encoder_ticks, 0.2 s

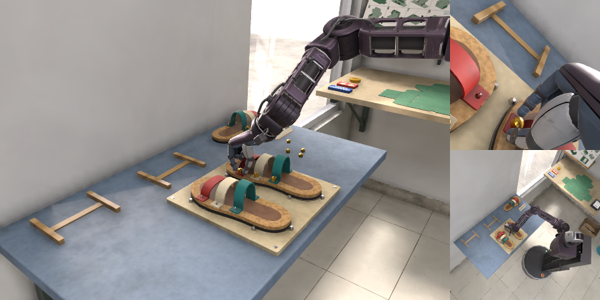R joints 88 29 -118 89 47 -68 109, 582 -143 44, 1 -1 -100, 87 -49 1, 8, tips 12 25 105, 12 54 106, 5 36 59, -8 34 52, -18 34 47. Torso joints 723. Base. Camera 521 714 513, 10 -89 -44, -99 -12 2
3044,2376,709,3056,2582,1277,3287,8,12,25,105,12,54,106,5,36,59,-8,34,52,-18,34,47,723,0,0,2048

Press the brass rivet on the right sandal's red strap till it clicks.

3050,2379,711,3062,2585,1273,3284,7,12,26,105,13,54,105,5,36,61,-8,34,55,-18,33,49,723,0,0,2048
